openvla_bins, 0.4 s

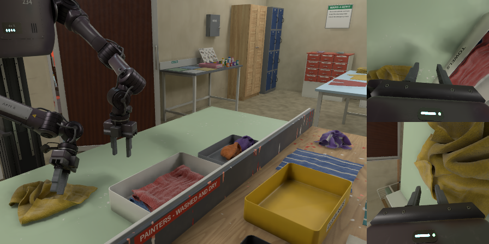R -415 223 922, -5 90 -43, 5 44 90, 36. L -229 113 1038, -2 94 33, 96 11 -24, 46. Base. Camera 562, 0 -95 -31

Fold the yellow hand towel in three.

126 145 120 126 130 128 83 133 126 132 127 133 132 106 128 128 128
